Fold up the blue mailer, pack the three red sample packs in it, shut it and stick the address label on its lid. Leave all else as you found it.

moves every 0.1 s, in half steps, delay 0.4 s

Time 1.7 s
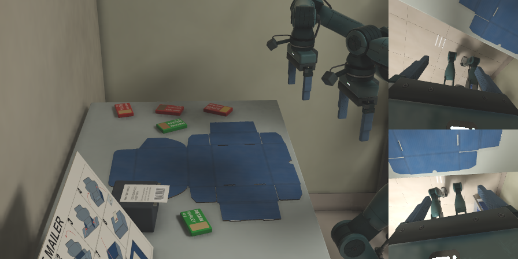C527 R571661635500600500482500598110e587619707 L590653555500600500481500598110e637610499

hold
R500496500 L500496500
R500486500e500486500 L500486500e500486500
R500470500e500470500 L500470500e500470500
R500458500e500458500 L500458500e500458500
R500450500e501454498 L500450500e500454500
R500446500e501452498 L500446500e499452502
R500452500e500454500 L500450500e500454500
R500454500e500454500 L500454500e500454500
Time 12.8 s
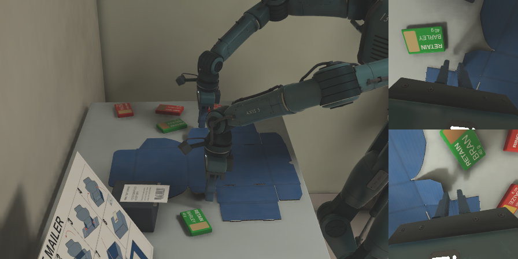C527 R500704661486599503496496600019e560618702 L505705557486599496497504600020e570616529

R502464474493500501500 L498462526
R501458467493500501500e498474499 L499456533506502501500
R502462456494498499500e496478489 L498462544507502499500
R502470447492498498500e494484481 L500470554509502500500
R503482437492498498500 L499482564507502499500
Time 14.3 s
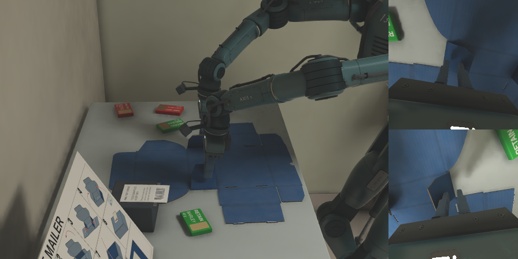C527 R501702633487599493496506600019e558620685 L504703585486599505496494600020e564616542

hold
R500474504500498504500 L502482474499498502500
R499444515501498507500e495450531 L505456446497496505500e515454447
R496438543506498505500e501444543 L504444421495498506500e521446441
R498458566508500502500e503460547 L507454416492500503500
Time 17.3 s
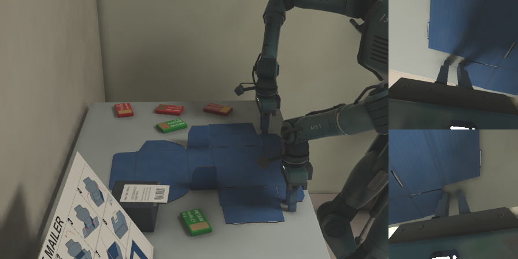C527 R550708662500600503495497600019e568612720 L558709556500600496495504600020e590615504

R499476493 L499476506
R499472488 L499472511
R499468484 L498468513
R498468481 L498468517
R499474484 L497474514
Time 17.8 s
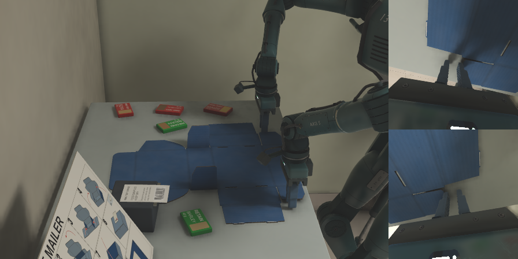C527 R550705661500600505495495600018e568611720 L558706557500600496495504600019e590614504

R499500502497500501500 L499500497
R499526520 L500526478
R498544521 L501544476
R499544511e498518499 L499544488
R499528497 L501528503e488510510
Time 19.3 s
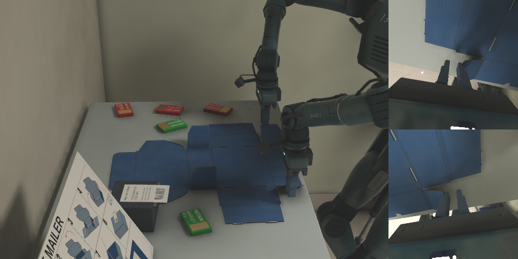C527 R551698656500600500496500600016e568608720 L558699562499600499495501600017e590612504

R503518432494500499500e477518448 L499516569506500501500
R502530443495500502500 L497528559506500501500
R505550460496500500500 L497540546
R504564471 L496542529
R500542482 L497536519502500501500
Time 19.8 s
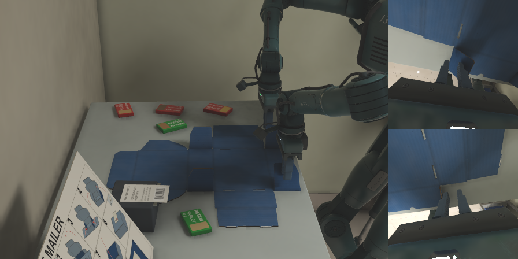C527 R551697638500600495495505600019e562609708 L557699580499600504495496600020e580612514

R501524494 L500522509
hold
hold
hold
R506472505502506501500 L492486471500506500500
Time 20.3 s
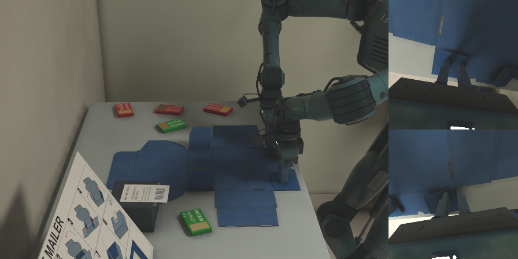C527 R552707631500600493495507600019e560617701 L556707587499600507495493600019e576618520

R511442514504512500500 L486460439498512499500
R509440540506510501500e511452535 L488448418494510499500e526474466
R505458565507504499500e519458550 L496454411491504500500e547466447
R502482584507500499500e526474560 L500474403491500500500e557476446
R496494579507492499540 L501486406492500503506e556482452
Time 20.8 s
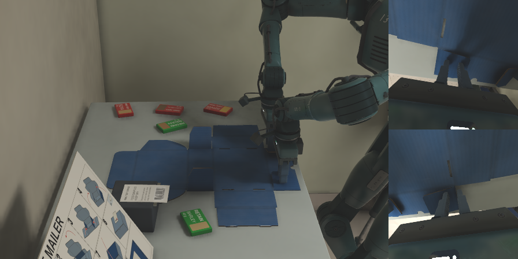C527 R553702633500600494499506600019e561613703 L555703581500600507499493600020e579616515

R473494536505458498500 L515472445495500515500
R442488486504422497540 L525444495498500530500
R430488458501402498540 L531440536498500530500
R432490448499398497540 L528456559500500522500
R440498438499398497540 L521494569
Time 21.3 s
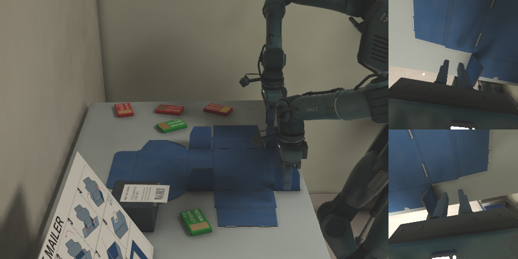C527 R551696649500600500489500599033e565606714 L555695560496600501501499600026e593609502

R449508425501398498539 L516530562501500503500e442512544
R458514416500402500500e478522410 L508558538
R463518409500410500500 L504568513
R472522401500432500500 L502546501
R484532398500456500500 L501520498
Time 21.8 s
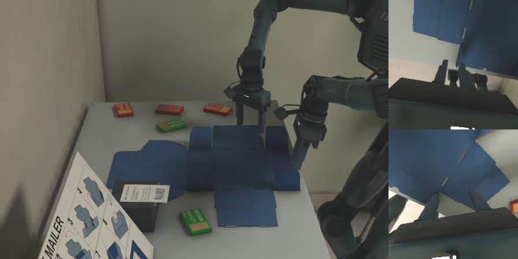C527 R535695634500600500416500553078e560610699 L562689574479598500501500600026e589609506

R492540422500476500500 L500502500
R496546455499488502500
R497550483e506530471
R500548496e505524485
R500530500
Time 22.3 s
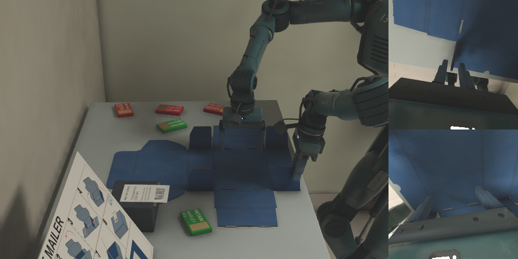C527 R529702610501600500400501502099e558619674 L562698575479598500501500600026e586614508

R500522500
hold
hold
hold
hold
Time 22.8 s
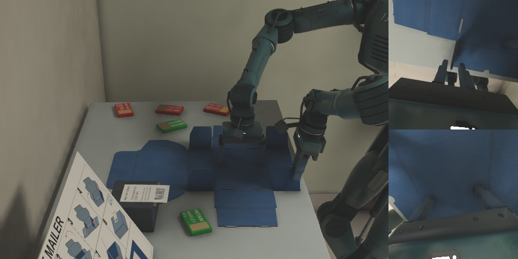C527 R529708608500600500400500501099e559624670 L563698575479598500501500600026e586613508

L496500498
L495502497
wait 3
L497502501500498500500
L498502504500498500496
hold
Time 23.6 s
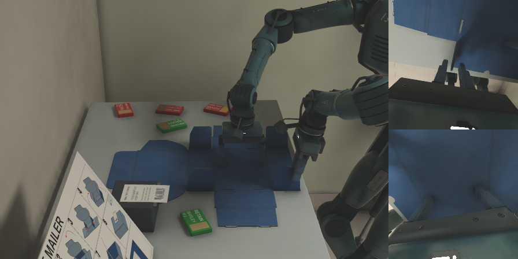C527 R529708608500600500400500501099e559624670 L562698575479598500501500600026e586613508

L498502499500500500496
hold
L498502499500500500496
hold
L498502499501500498496
hold
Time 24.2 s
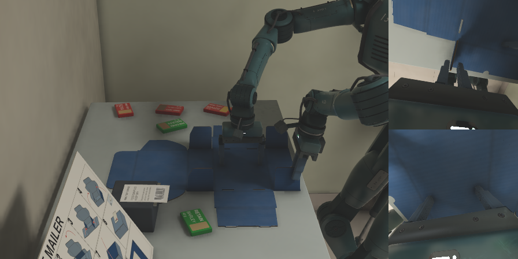C527 R529708608500600500400500501099e559624670 L562698575479598500500500600018e585614509

L496500498500500500497
hold
L497502501500500500497
hold
L495500502501500498500
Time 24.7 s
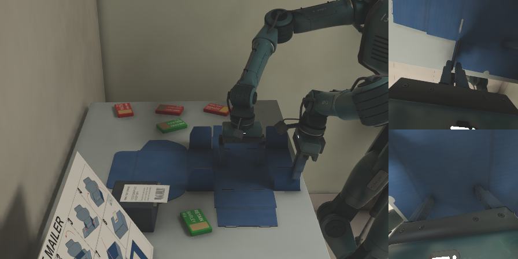C527 R529708608500600500400500501099e559624670 L563698575479598500500500600006e585614509

L481490502500500491500
L465478502501500485500
L451472504501500485506
L444472505502500487500
L441480506503498486500
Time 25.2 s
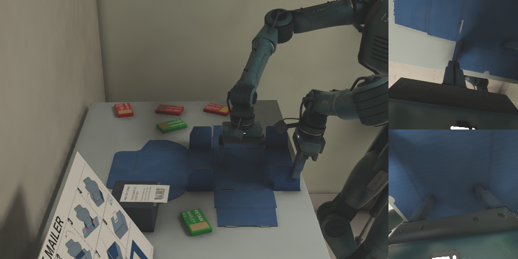C527 R529708608500600500400500501099e559624670 L562698575480598499500501600002e585613509

L437488504505498487500e478488525
L437498504505498487500
L439506505505500487500
L444516505503500486500
L444524505503498486500
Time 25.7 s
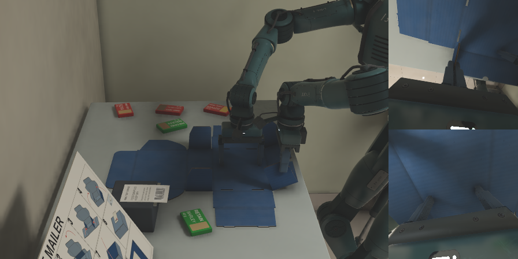C527 R528708608500600499400500501099e559624670 L552693575497600498500502600003e580609514

L448532505504498484500
L455536504503498486524
L471526503502498492500
hold
hold
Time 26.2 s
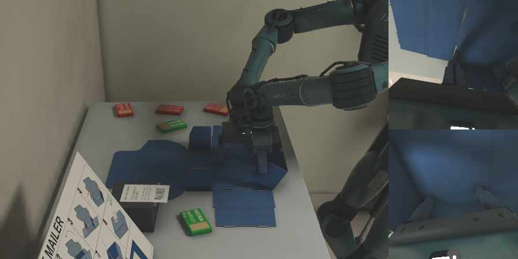C527 R528708608500600499400500501099e559624670 L538695575512599499501501600003e573613523

hold
hold
L489502499501500503500
L438496498501500521500
L386492498500500540500e492492516
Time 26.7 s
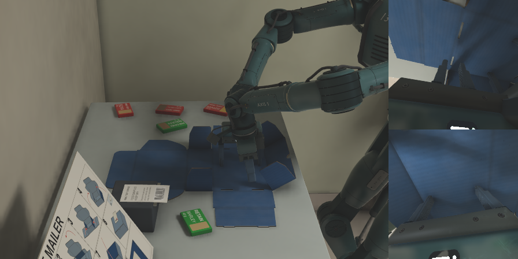C527 R528708608500600499400500501099e559624670 L534699576517599499500501600027e571616527

L369492498500500540500e481498533
L373500498501500530500e476508548
L380506498500500518500
L391506499501500512500
L433510500501500507500
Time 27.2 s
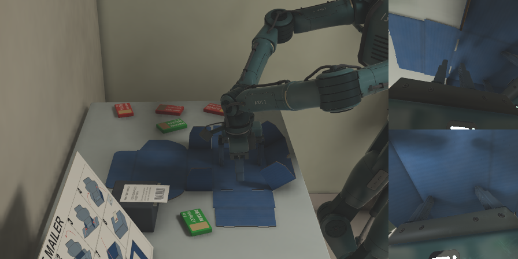C527 R528708608500600499400500501099e559624670 L519697575499600500500500600027e569615530

hold
hold
L498502499
L496502500
L491502500500502500500
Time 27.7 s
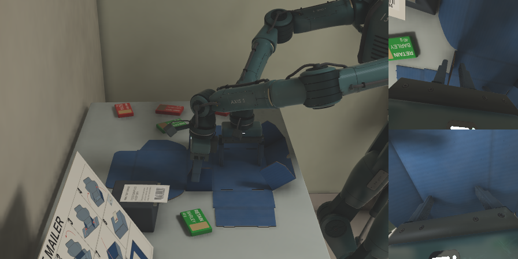C527 R528708608500600499400500501099e559624670 L494698575486599500500500600027e564620543

L487502500500504500500
hold
hold
hold
L498502499500500500496
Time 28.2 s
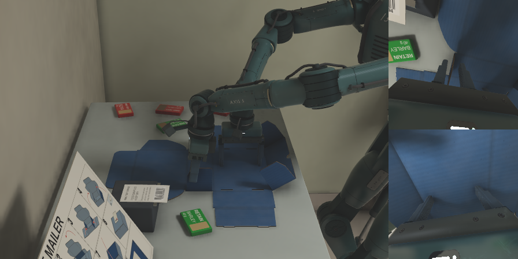C527 R528708608500600499400500501099e559624670 L493698575486599500501500600027e564621544

hold
hold
L498504499501500498496
hold
L498502499500500500496
hold
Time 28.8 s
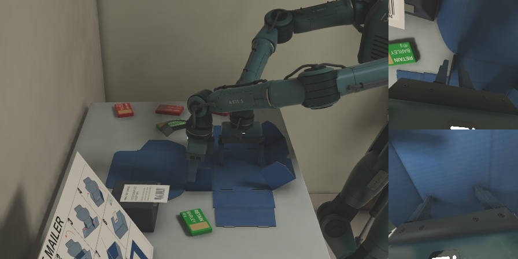C527 R528708608500600499400500501099e559624670 L492698575485599500502500600023e564621544

L496502498500500500496
hold
L498504499500500500497
hold
L498502499500500500497
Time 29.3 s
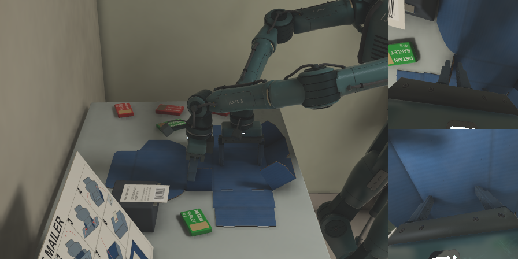C527 R528708608500600499400500501099e559624670 L492698575486599500502500600011e564621544

hold
hold
L507494499499500502500
L522480500499500506500
L538470499500500509506
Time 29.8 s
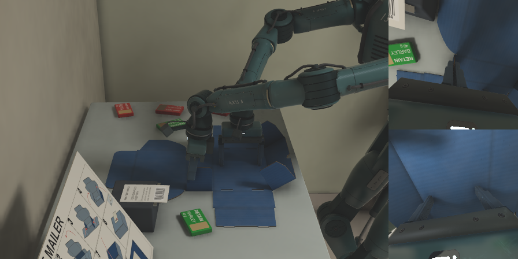C527 R528708608500600499400500501099e559624670 L492698575485599501502500600003e564621544

L547472499500502509500
L552480499500502509500e523462446
L555488501501502507500
L558498500501502507500
L560510501501502507500
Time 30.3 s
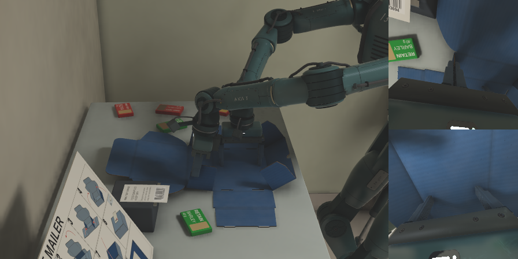C527 R528708608500600499400500500099e559624670 L498694575479598500501500600003e567615534

L560520501499502506500
L556530499499502506500
L552540499499502506500
L547548499500502504500e510514485
L536544500500500504500
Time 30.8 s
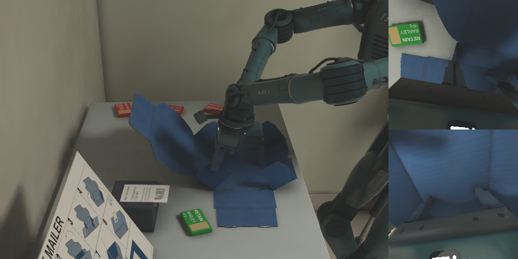C527 R528708608500600499400500500099e559623670 L511692575469595500501500600003e573610523

L520530501
hold
L502510501500502496500
hold
hold
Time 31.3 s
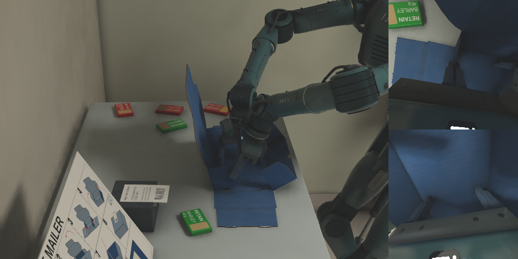C527 R528708608500600499400500500099e559624670 L522699575461592500501500600003e576613519

L506512501
L511518501
L516522499
L515520501
L513514502
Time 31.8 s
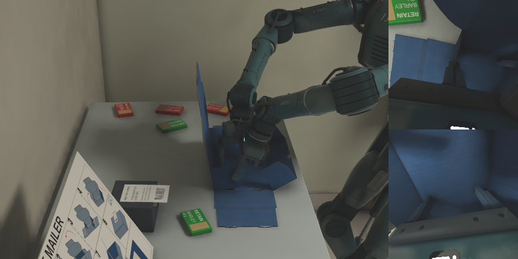C527 R528708608500600499400500500099e559624670 L522699575461592500501500600003e576613519

L508510502
L506508501
hold
R503514504 L504506500499502497490
R512472506
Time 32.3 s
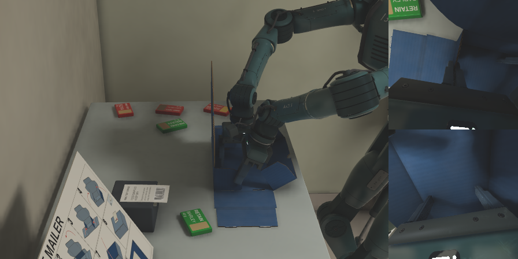C527 R528708608500600499400500500099e559624670 L524702575461592500501500600003e576614518

R527430514 L504506500
R553416529e491428558
R582438546e497434572 Le500502500
R595462560e502450575 L504506502501500498500
R587472567e508462578
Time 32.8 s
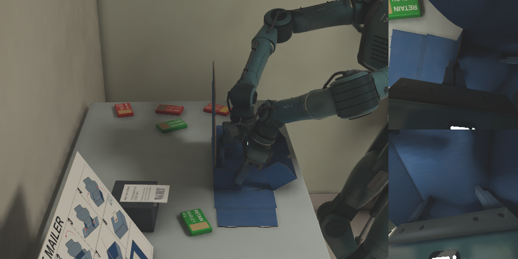C527 R530704608500600500400500500099e558619674 L524702575461592500502500600002e577614518

R555490577e511476575
R518502579
R483504561
R460496536501500498497
R448490514
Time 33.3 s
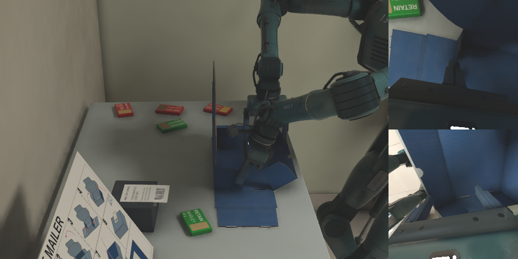C527 R550691622499600500400499500099e559606693 L525702575461592501502500600002e577615518

R442488504501500498489
R438490502500500500500
R436496503499500502488e496504487 L500506500
R438508502e494510481
R447520502e495512479
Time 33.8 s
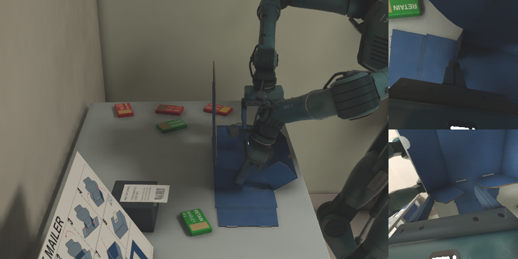C527 R543690633500600500400500500093e560606700 L525702575462592501502500600002e577615518

R468530502e497520485 Le500502504
R486534502502500501481
R499532502
hold
hold
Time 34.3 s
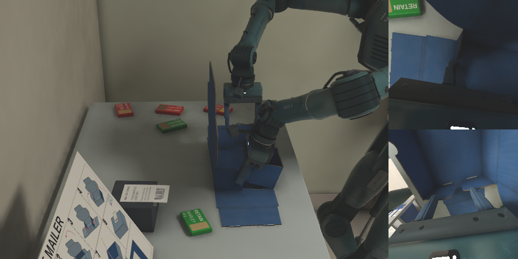C527 R528689633500600499400500501076e559608696 L525702575461592500502500600002e577615518

L499506502500500500520
hold
hold
R504520502
hold
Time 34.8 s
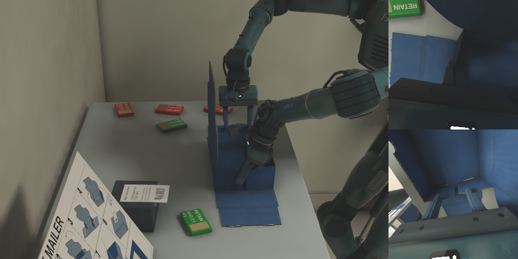C527 R527691633502600500400502501058e559610696 L525702575462593501502500600002e576614518

hold
L503496499
L505464498
L505430494499500497500
L505428469499500488497
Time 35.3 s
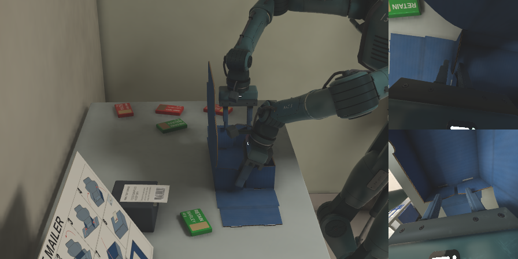C527 R527691633500600500400500500057e559609696 L525702575462592501502500600022e576614519

L503452437497500476500e528460472
R505520503500500500500 L501478406495498466500e527476473
L501496391496498460500e526490475
L502512386498498461500e518504482
L502526389498498465500e510512489
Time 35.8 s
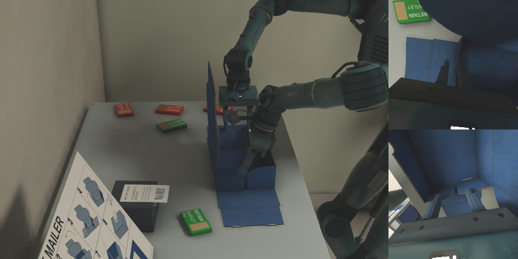C527 R527691633500600500400500500057e559609696 L527690568470595499502501600019e581607513

L501548397497500479500
L500568408
L500574424
L499566444
L497556470
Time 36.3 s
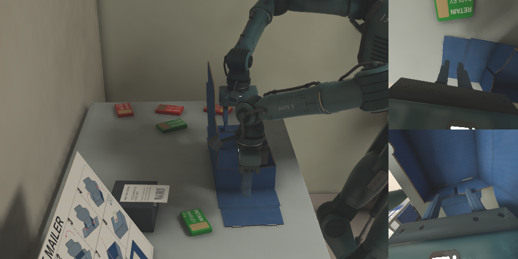C527 R527691633499600500400499500057e559609696 L527694540500600497501503600019e586608508

L497544492
L498526504
hold
hold
L516506513500492500500
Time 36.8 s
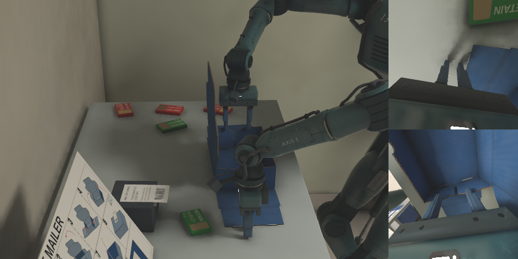C527 R527691633499600500400499500057e559609696 L527709528500600497501503600019e587616508

L531500523500486500500e513484488
L528500523498488499500
L510498516
L499494511
L497490505
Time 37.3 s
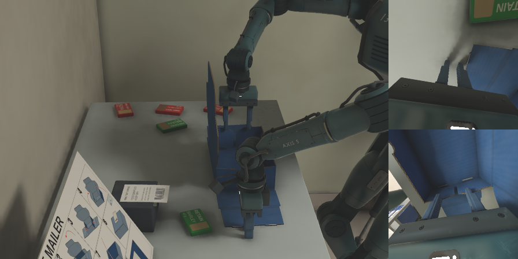C527 R527691633499600500400499500056e559609696 L530709530500600497496503600019e588615506

L497484505504502500500
L497476505
L498470508506500501500
L498466513
L497464519504500500500
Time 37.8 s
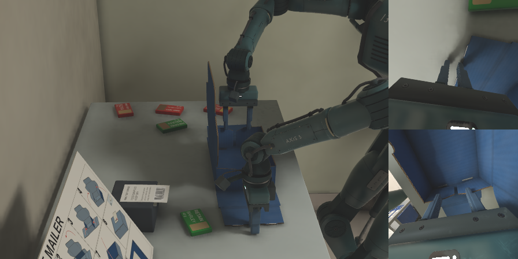C527 R527691633499600500400499500057e559609696 L532707532500600497494503600018e588614506

L497464523
L496464529
L496468529
L497488501
L499516466
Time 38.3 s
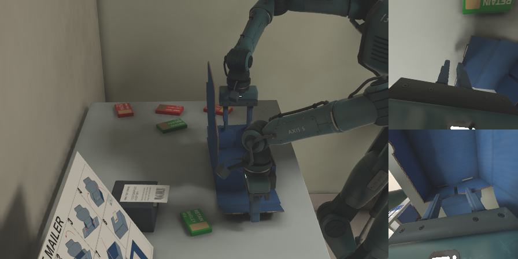C527 R527691633499600500400499500057e559609696 L532699534500600499494501600018e590611504

L502554456e504520496
L502578470e496526504
L500558487
hold
hold
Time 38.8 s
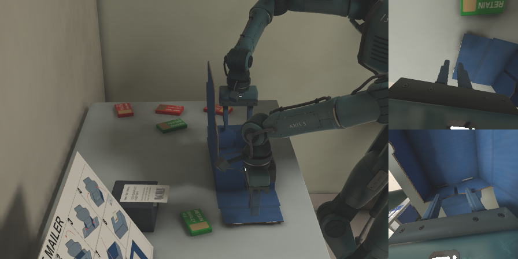C527 R527691633499600500400499500057e559609696 L532702531500600500494500600019e591611504

L498500499
L499502502
L498508508
L497510514
L497506514504500500500
L498496513509500500500
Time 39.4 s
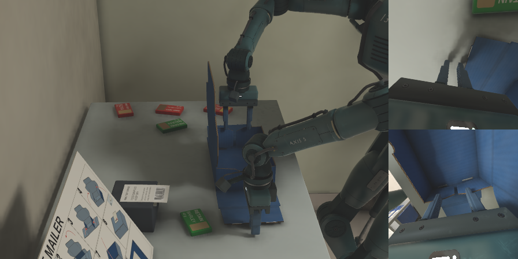C527 R527691633499600500400499500057e559609696 L532707529500600500494500600019e590614504

L497486510517500502500
L498480513524500501500
L498476517529502501500
L498476521529502501510
L498478526526500502500
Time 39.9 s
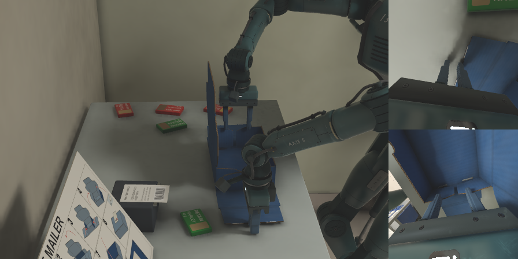C527 R527691633499600500400499500057e559609696 L531707532500600504494496600018e591615504

L498480530521500502521
L496484538513502500500
L495482545506502501517
L496462552502500505500e501476498
L498442553500496513516
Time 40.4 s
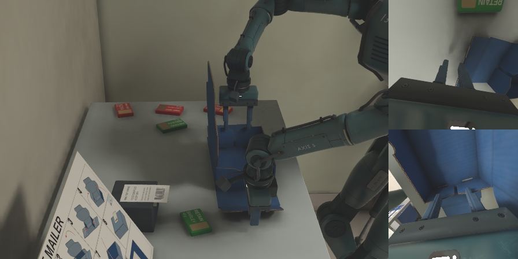C527 R527691633499600500400499500057e559609696 L531701536498596527494473596031e596616500

L497438555499494520500
L495448558500494522516
L494460564500494522500
L493472571500492522508
L493488575498492521500
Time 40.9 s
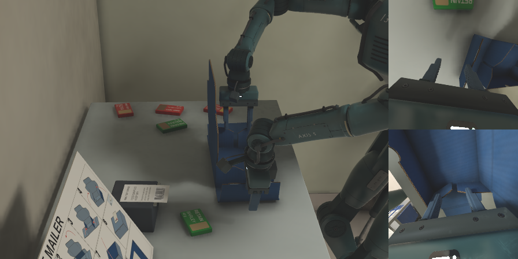C527 R527691633499600500400499500057e559609696 L531691547491595530495469595063e598611499

L494500578498494521500e470492519
L492514574499494520500e463500524
L490526569499494520490e458514530
Re500508500 L490540555493494519500e456524534
L490546542485494517479
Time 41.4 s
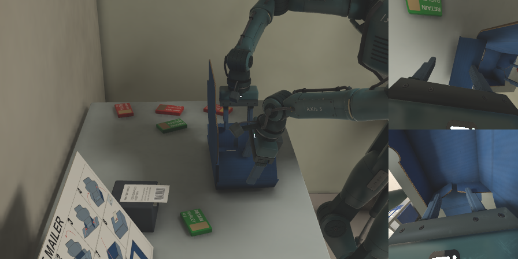C527 R527691633499600500400499500057e559609696 L529683565469591527494470595080e595608501

L493548528479496510500
L495546515476500503485
L498552504477500497500
L500564496476500495479
L502570487477500493500
